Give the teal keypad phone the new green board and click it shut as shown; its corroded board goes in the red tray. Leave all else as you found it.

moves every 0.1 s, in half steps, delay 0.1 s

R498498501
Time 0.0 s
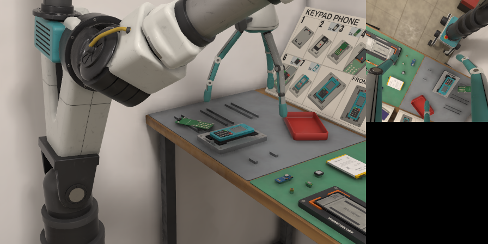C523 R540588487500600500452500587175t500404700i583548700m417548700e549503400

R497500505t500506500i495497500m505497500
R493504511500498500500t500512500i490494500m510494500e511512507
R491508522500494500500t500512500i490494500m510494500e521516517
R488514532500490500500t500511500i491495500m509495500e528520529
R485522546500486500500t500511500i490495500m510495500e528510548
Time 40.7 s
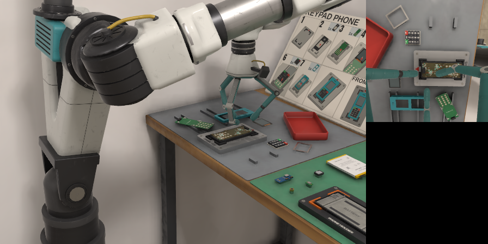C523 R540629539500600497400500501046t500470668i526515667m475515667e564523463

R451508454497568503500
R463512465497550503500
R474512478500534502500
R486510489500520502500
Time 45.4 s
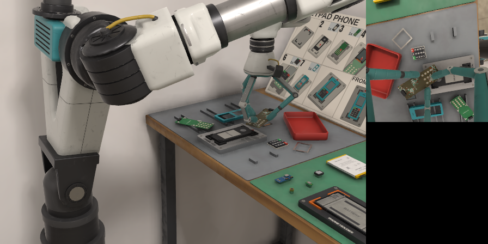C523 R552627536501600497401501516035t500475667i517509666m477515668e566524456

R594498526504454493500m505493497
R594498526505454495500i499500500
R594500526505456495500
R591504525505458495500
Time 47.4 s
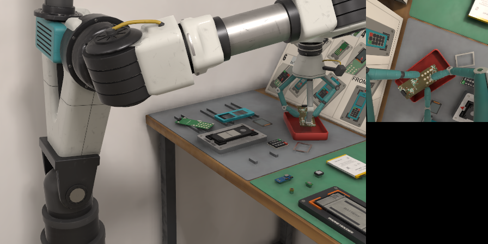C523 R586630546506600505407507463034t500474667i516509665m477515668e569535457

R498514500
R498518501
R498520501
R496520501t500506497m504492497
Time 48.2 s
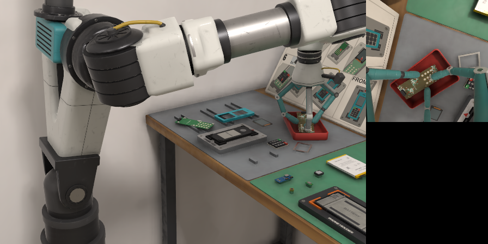C523 R585635546506600505407507463034t500475667i516509665m477514668e570537457

hold
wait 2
R498496501t500503499m502496499
Rt500499500m501500500
Ri501501500m499500500
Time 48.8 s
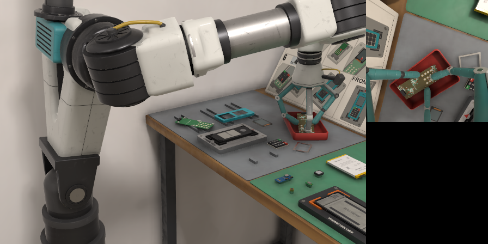C523 R586636546506600505407507463034t500475667i516509665m477514668e570538457

Rt500498500i502501500m498501500
Rt500498500i504502500
Rt500499500i506503501m499500500
Ri506503502m501499500
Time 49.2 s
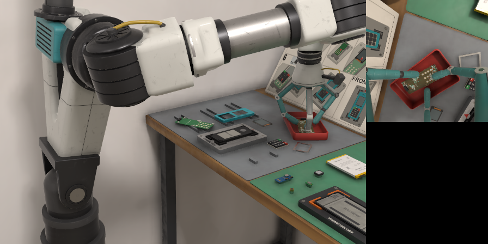C523 R586636546506600505407507463039t500472667i518510665m475515668e570538457

hold
hold
R496484499t500498500i503502501m498501500
R494470501500498500500e497484497
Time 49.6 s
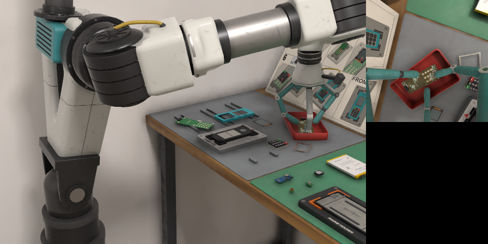C523 R586636546506600505407507463042t500472667i523513667m476514668e570538457

R479462503500492500500
R456466504498482500500
R424474509496466501500
R399482511496454501500
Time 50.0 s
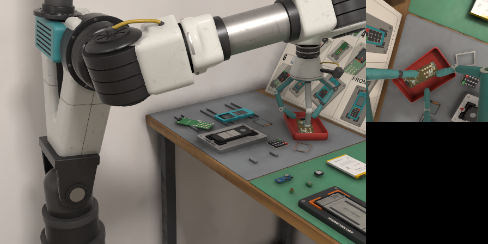C523 R583631546505600505409507460047t500470667i526515668m474515668e569534457

R374490513494442501500
R359494516494434501500
R350498516492426500500
R348500518492424500500
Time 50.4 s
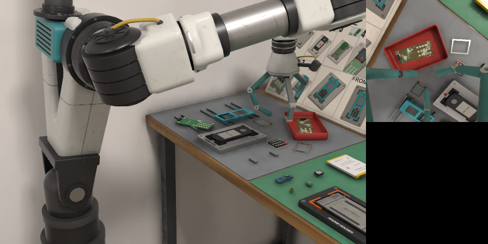C523 R566629548504600503423505436047t500470667i526515668m474515668e568532460

R346502517492422500500e477490562
R346504515492422500500
R348506516492426498500
R355510515494430499500
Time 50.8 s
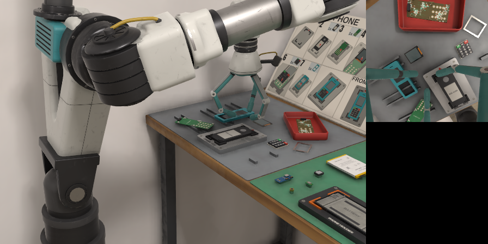C523 R545630550504600501451503413047t500470667i526515668m474515668e564530469

R372514513494440499500
R392516512496452499500
R422518508498466500500
R448518504498476500500
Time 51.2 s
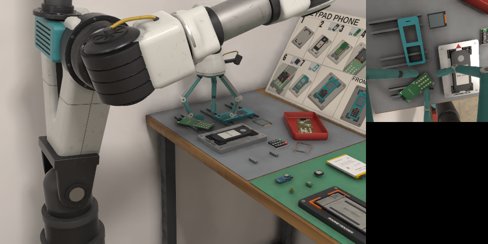C523 R521632553505600499490499401047t500470667i526515668m474515668e559530481

R471514501
hold
hold
hold
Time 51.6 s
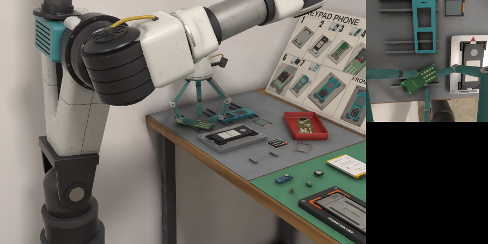C523 R515634553505600498500498400047t500470667i526515668m474515668e558531485

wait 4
R500502502
R500506502
R500510502
R498512501
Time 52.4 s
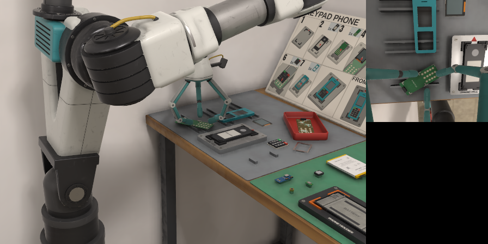C523 R515635553505600498500498400047t500470667i526515668m474515668e558532485

R498510501
hold
R498502501
hold
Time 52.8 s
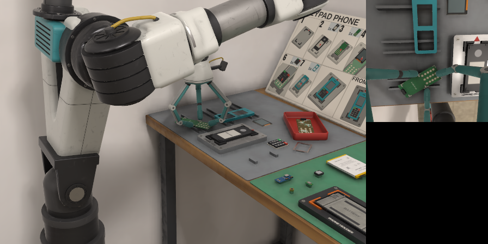C523 R515637554505600498500498400047t500470667i526515668m474515668e558533486

hold
Rt500505500i496497500m504497500
R496500501m508495500
Rt500505500i496498500m505497500
Rt500501500i495498500m500500499
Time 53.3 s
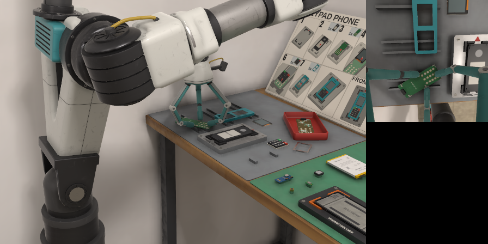C523 R515637554505600498500498400040t500473668i523513668m477514668e558533486

Ri499500499m502498498
R498500500t500504498i497498498m505495497
Rt500506497i496498497m507494497
hold
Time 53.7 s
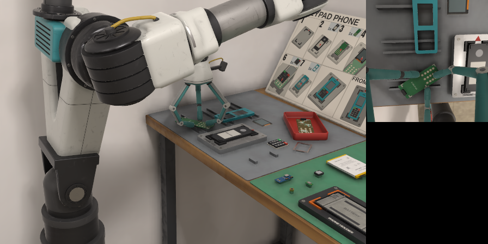C523 R515637554505600499500499400038t500474668i520511666m477514668e558533486

hold
hold
R498496501
R498494501
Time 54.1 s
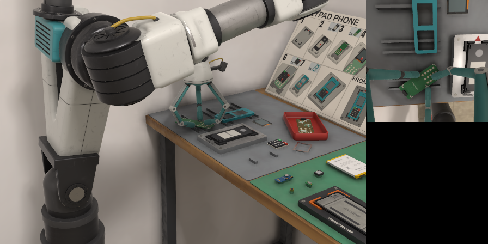C523 R515637554505600498500498400034t500474667i516510664m479515668e558533486

R498488501
R498482500500502500500
R499476498500514500500
R501472494500530500500m504492498
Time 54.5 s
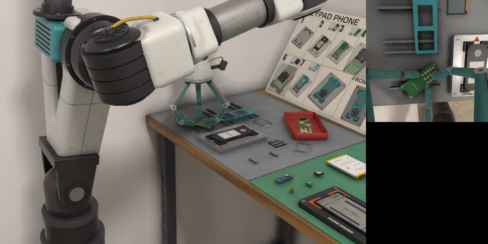C523 R515636554505600499500499400034t500474667i516510664m479516668e558532485

R507470487500550500500
R513470480500568500500
R517474471500582500500e507470469
R522478466500592500500
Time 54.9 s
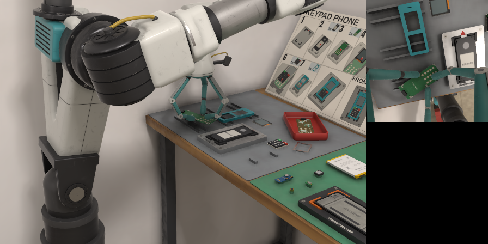C523 R516632552505600498483499401034t500474667i516510664m478515668e558529483

R524484460500596500500
R524488458500598500500
R526492459498600500500
R526492461498600500500
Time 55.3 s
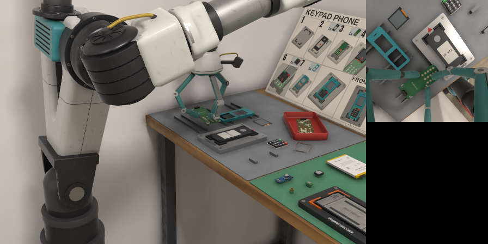C523 R520629547503600496438499421034t500474667i516510664m478515668e560525477

R526494461498600500500e511476455
R524496458500600500500
R527496457500600500500
R527498457500600500500
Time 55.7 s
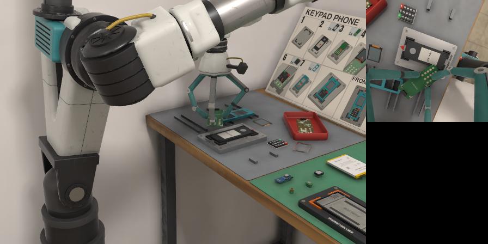C523 R524628539500600495404499471034t500474667i516510664m478515668e561521470

R526500459498594500500
R524506460498586500500
R518512469500572500500m505491497
R511516478500558500500
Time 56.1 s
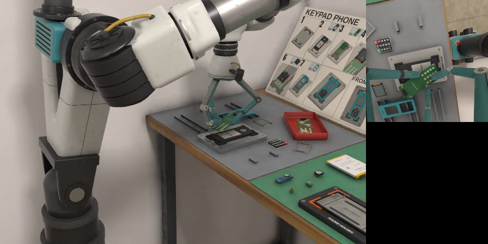C523 R528628533498600495401499517034t500474667i516510664m478515668e562518462

R505516487500538500500
R501514494
R500510498
R498506500
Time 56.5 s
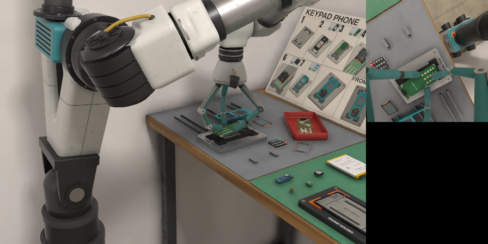C523 R530631530496600496412499547035t500474667i516510664m478515669e563518460

hold
hold
hold
R497500503497504505500
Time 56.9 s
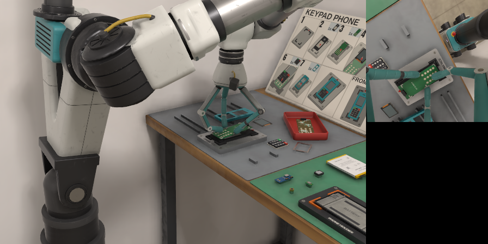C523 R530632530496600496412499548035t500474667i516510664m478515669e563518460

R497504505492508508500
R499506506
R499508504495504505500
R498506501
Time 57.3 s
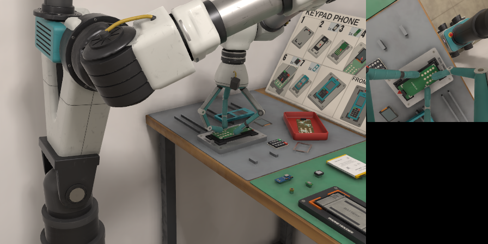C523 R530633530493599493414497550035t500474667i516510664m478515669e564520461

R498504500
hold
hold
Rt500504498m504494497
R498498501t500501499m502498499
